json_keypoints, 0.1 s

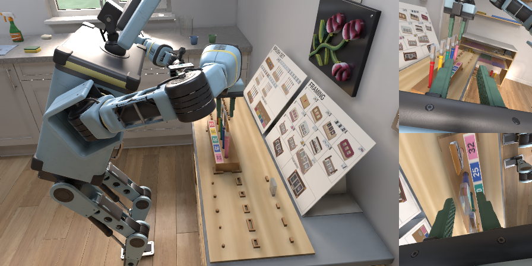R 471 -108 1050, 0 1 -100, -100 1 0, 33. L 356 195 1066, 25 -97 4, -97 -25 1, 36. Base. Camera 318 -989 1559, 6 83 -55, 100 -9 -2
{"right": {"points": [471.5, -108.5, 1169.8, 497.9, -107.8, 1049.8, 445.1, -107.5, 1049.8]}, "left": {"points": [326.2, 311.4, 1061.9, 328.9, 188.3, 1066.4, 382.9, 202.0, 1066.1]}, "base": [0.0, 0.0, 0.000]}

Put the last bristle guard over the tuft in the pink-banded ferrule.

{"right": {"points": [473.0, -111.3, 1185.8, 499.3, -110.4, 1065.8, 446.5, -110.1, 1065.8]}, "left": {"points": [326.3, 311.3, 1061.9, 329.0, 188.2, 1066.3, 382.9, 201.9, 1066.1]}}
